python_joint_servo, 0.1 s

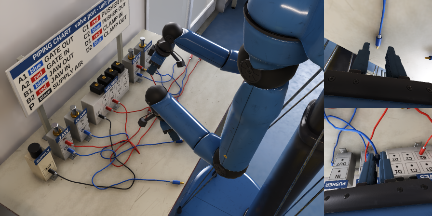R joints -13 5 104 -2 -89 6, 525 -122 137, 34 4 -94, -12 99 -1, 12. L joints -20 -7 103 17 -108 -123, 312 67 63, -28 -19 -94, 56 -83 0, 34. Torso joints 715. Base. Camera 42 733 1030, 29 -59 -76, -87 -49 4
right.servo_j([-0.229, 0.083, 1.813, -0.042, -1.552, 0.102])
right.gripper.move(0.012)
left.servo_j([-0.343, -0.117, 1.797, 0.293, -1.880, -2.140])
left.gripper.move(0.034)
torso.move(0.715)
base.move(0.000, 0.000, 0.000)

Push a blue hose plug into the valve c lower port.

right.servo_j([-0.361, 0.162, 1.707, -0.103, -1.530, 0.290])
right.gripper.move(0.007)
left.servo_j([-0.339, -0.121, 1.801, 0.295, -1.876, -2.127])
